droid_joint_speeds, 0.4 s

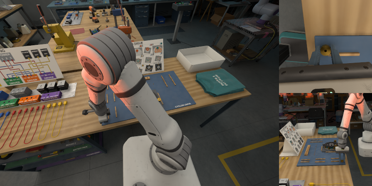R joints -52 31 126 6 19 -56, 320 346 29, 2 8 -100, 98 22 3, 25. Torso joints 544. Base. Head -6 52. Camera -1 142 708, 61 -7 -79, -11 -99 0

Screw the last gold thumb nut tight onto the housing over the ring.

[0.23, -0.32, 0.04, 0.00, 0.31, -0.51, 1.00, 0.000, 0.000, 0.000, 0.000, 0.00, 0.00]
